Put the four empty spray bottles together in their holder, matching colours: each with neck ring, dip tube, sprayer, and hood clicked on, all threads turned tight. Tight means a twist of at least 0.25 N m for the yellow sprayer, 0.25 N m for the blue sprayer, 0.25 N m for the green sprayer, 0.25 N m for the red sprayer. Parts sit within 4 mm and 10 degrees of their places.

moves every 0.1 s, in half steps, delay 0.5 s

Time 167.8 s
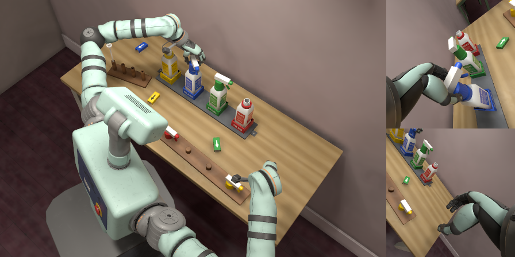C559 R551769369500600500548500588040t512513605i520565606m506566605e528749279 L497794508501600500401501515028t513483604i520442605m505441605e402758504

L499496499t500501500m500499500
L499494499t500501500i500498500m500498500
L497492500499502499500t500502500i500497500m500498500
L494482500496500487500t500505500i500493500m500494500
L492470500496500474500t500506500i500493500m500493500
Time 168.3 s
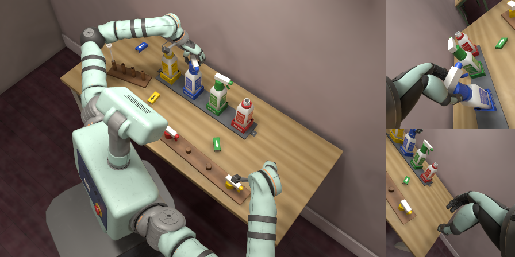C559 R551769369500600500548500588040t512513605i520565606m506566605e528749279 L497794508501600500401501515029t513483604i520442605m505441605e402758504

L490466498495500467500t500503500
L490470498496500466500i500497500
L489478499495500467500
L493486507495500470500
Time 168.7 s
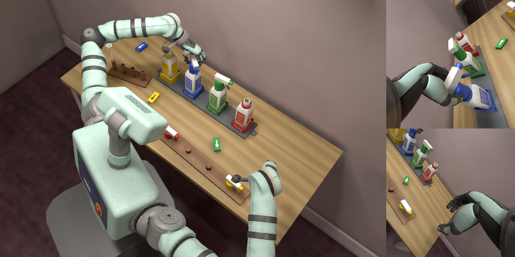C559 R551769369500600500548500588040t512513605i520565606m506566605e528749279 L497793508501600500401501516034t513486605i520439605m505439605e402758504

L514492536498496480500
L539498559499492493500
L569502532499490499500
L584500483500490500500
